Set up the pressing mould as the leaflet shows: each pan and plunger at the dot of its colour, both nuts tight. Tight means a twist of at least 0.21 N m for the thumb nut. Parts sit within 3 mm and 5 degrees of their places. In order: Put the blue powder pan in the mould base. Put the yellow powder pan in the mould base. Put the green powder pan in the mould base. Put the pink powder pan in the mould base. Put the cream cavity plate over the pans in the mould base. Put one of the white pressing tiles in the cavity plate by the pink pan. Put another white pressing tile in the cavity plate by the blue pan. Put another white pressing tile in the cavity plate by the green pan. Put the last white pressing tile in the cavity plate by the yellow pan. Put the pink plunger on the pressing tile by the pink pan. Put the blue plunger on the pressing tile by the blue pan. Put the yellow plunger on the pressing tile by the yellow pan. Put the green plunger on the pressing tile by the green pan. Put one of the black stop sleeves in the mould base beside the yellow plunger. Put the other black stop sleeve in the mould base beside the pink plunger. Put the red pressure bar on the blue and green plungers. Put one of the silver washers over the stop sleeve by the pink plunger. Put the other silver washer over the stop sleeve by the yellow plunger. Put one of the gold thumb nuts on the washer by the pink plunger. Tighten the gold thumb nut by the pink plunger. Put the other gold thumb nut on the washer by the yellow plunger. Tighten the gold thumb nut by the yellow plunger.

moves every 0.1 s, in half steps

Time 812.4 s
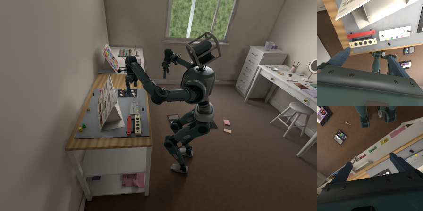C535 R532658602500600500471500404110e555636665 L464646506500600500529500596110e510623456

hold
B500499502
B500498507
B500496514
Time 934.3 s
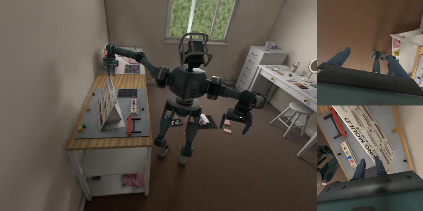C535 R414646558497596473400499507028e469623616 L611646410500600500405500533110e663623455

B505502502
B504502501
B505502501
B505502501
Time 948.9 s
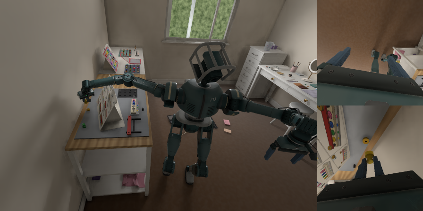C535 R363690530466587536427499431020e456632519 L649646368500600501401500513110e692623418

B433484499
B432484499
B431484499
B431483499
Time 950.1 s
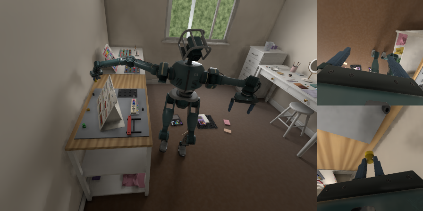C535 R355690623466587536426499432020e448632611 L640646458500600500401500514110e682623508

B450488500
B454489499
B459490499
B464491499
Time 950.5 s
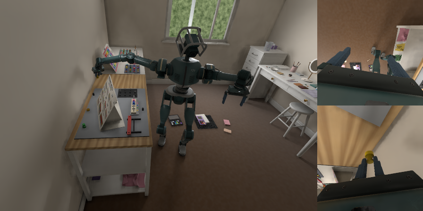C535 R353690644466587536426499432020e446632633 L637646478500600500401500515110e680623529

B470493500
B476495500
B482496500
B488497500
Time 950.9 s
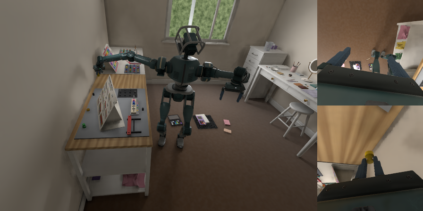C535 R352690654466587536426499432020e445632645 L637646488500600500401500515110e679623540

B493498500
hold
hold
hold
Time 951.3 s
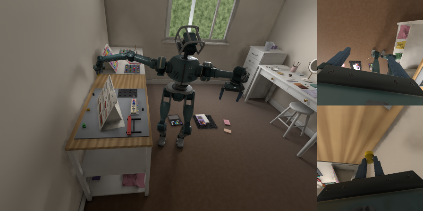C535 R352690655466587536426499432020e445632646 L636646489500600500401500515110e679623542

hold
hold
R515496487500496498500
R532492473500492498500
R552492457498486496500
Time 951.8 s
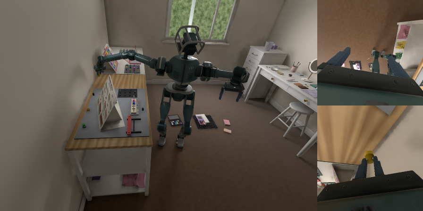C535 R355689652466587535428500430020e447629650 L636646489500600500401500515110e679623542

R567496443497482494500
R574500437497480494500e537472547
R576500434495480494500e534478541
R576502436495480494500e529480531
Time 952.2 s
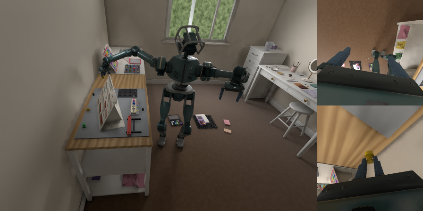C535 R371688638464589528439500420020e455622660 L636646489500600500401500515110e679623542

R576502434498478496500e525486526
R576502434498478496500
R576502434498480496500
R576500434498480496500
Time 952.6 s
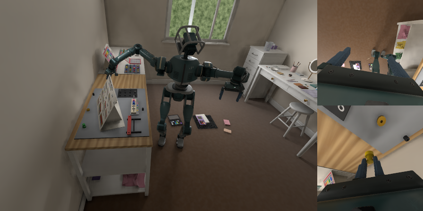C535 R388688624461590521453500412020e460618665 L636646489500600500401500515110e679623542

R576500434498478496500e511494509
R574502435498478496500e505500506
R576502432498478498500
R574500433500480498500
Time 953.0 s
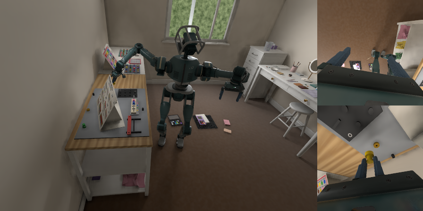C535 R405688609460591513469500405020e461617666 L636646489500600500401500515110e679623542

R572500433500480498500e489504491
R568502429498478500500e482512484
R565500425498478500500e473514472
R565500421498478500500
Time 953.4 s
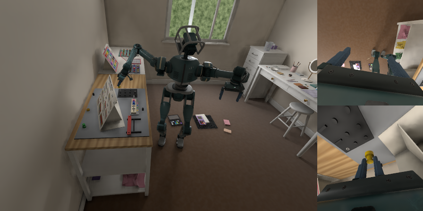C535 R421688594458591506485499401020e457619662 L636646489500600500401500515110e679623542

R561500420498478500500
R557502420500480502500
R556502418500480502500
R558500418498478502500
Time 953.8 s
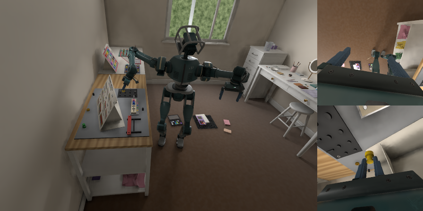C535 R434688576457590499501499400020e448623650 L636646489500600500401500515110e679623542

R556498418498478502500
R556500418500480502500
R556502416500480504500
R556500418498478504500
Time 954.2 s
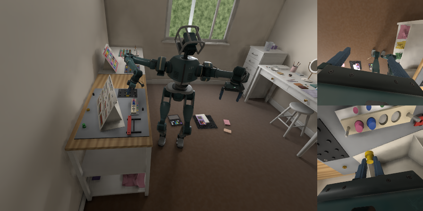C535 R446688557456589491517499401020e439634631 L636646489500600500401500515110e679623542

R556498418498478504500
R555500420499480506500
R551504425499482506500
R537508446500486504500e508532433
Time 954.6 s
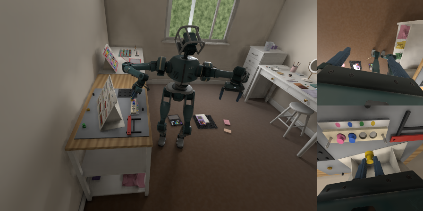C535 R459688540455588484532499405020e438648609 L636646489500600500401500515110e679623542

R521512470500492502500
R509508487
hold
hold
hold
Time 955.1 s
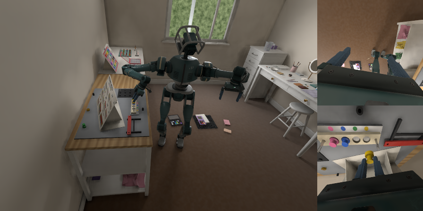C535 R461690536454587482535499406020e439650604 L636646489500600500401500515110e679623542

hold
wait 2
R500516500
R500536500
R498554502
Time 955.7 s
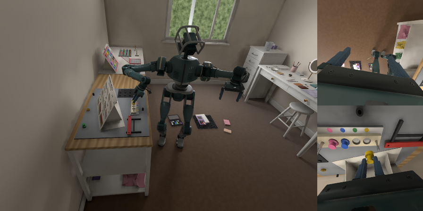C535 R461694536454587482535499406020e439651604 L636646489500600500401500515110e679623542

R498560502
R500552502500498500500
R502536502
R500518502
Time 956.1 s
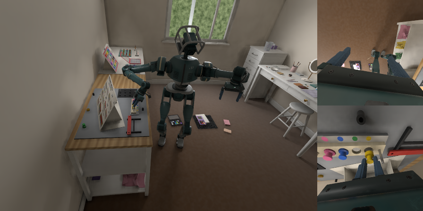C535 R461705536454587482536499407020e439653605 L636646489500600500401500515110e679623542

hold
R500500500
hold
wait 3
R500504500
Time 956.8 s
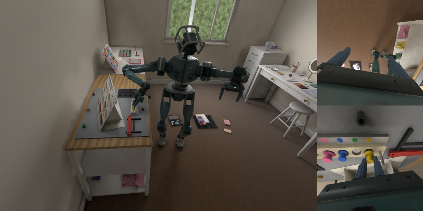C535 R461706536454587482536499407020e439654605 L636646489500600500401500515110e679623542

R500508500500502500500
R500510500
R500510500
R500510500
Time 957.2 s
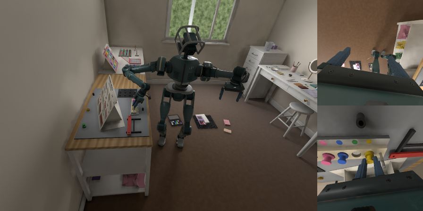C535 R461708536454587482535499406020e439654605 L636646489500600500401500515110e679623542

R500508498
hold
hold
R500500500
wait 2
R500500500500500500514
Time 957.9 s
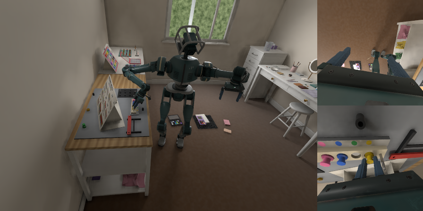C535 R461709536454587482535499406020e439655605 L636646489500600500401500515110e679623542

R500500500500500500508
hold
hold
R500492500
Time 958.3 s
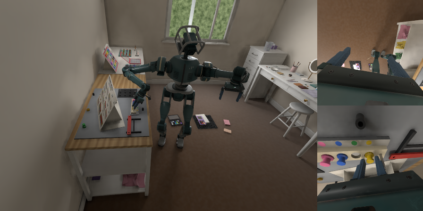C535 R461709536454587482535499406028e439655605 L636646489500600500401500515110e679623542

R500478500
R500460500
R500444500
R498442500
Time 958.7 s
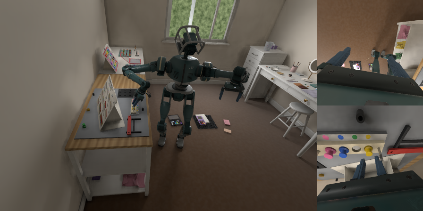C535 R461700536454587482535499406028e439653605 L636646489500600500401500515110e679623542

R500456500
R500474500
R500490500
hold
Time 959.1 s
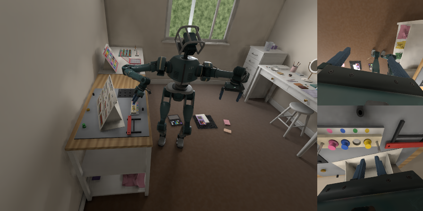C535 R461694536454587482535499406028e439651605 L636646489500600500401500515110e679623542

hold
R500498500 L500498500
R500488500e500486500 L500488500e500488500
R500476500e500472502 L500474500e500474500
R500464500e500460502 L500464500e500464500
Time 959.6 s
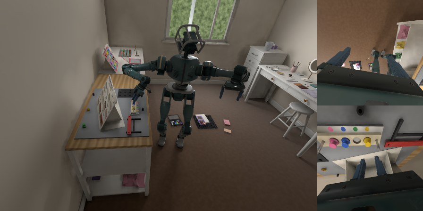C535 R461691536454587482535499406028e439648605 L636643489500600500401500515110e679620542

R500456500e500456500 L500456500e500458500
R500446500e500452500 L500448500e498452500
R500446500e500452500 L500446500e496450500
R500456500e500460500 L500456500e498458500
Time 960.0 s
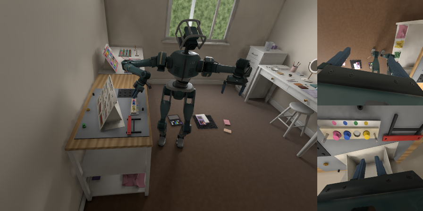C535 R461679536454587482535499406028e439638604 L636632489500600500401500515110e678610542

R500462500e500464500 L500462500e500462500
R500464500e500462500 L500464500e502462500
R500460500e500458500 L500458500e500460500
R500458500e500458500 L500458500e500460500
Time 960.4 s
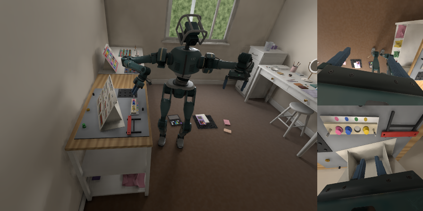C535 R461671536454587482535499406028e439629604 L636623489500600500401500515110e678601542

R500460500e500460500 L500460500e500460500
R500460500e500460500 L500460500e500460500
R500460500e500460500 L502460500e500460500
R500464500e500462500 L500462500e502462502
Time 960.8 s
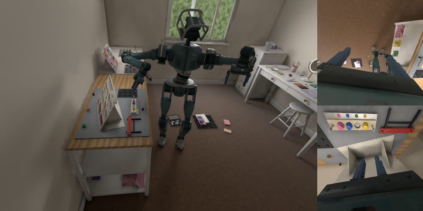C535 R461662536454587482535499406028e439620604 L636615489500600500401500515110e678592542

R500462500e500460500 L500462500e502460502
R500464500e500460500 L500466500e502460502
R500474500e500464502 L500474500e504466502
R500486500e500476500 L500486500
